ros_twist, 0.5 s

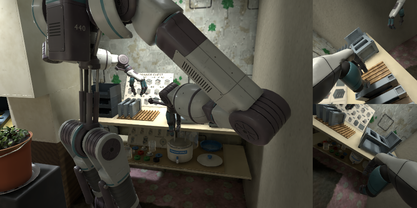R 359 -101 820, 1 0 -100, 94 33 1, 38, tips 21 29 153, 30 87 154, 6 88 155. L 582 358 923, 1 -1 -100, -42 91 -1, 27, tips 21 -34 153, 30 -81 154, 6 -81 154. Base. Camera -501 -692 1253, 75 61 -27, 63 -78 -3

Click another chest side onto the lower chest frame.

right_twist: {linear: {x: 0.000, y: 0.000, z: 0.000}, angular: {x: 0.00, y: 0.00, z: 0.00}}
right_gripper: {position: 0.037}
right_thumb: {thumb_x: 0.000, thumb_y: 0.000, thumb_z: 0.000}
right_index: {index_x: 0.000, index_y: 0.000, index_z: 0.000}
right_middle: {middle_x: 0.000, middle_y: 0.000, middle_z: 0.000}
left_twist: {linear: {x: -0.021, y: 0.040, z: -0.043}, angular: {x: 0.00, y: 0.00, z: 0.00}}
left_gripper: {position: 0.027}
left_thumb: {thumb_x: 0.000, thumb_y: 0.000, thumb_z: 0.000}
left_index: {index_x: 0.000, index_y: 0.000, index_z: 0.000}
left_middle: {middle_x: 0.000, middle_y: 0.000, middle_z: 0.000}
cmd_vel: {linear: {x: 0.000, y: 0.000}, angular: {z: 0.000}}
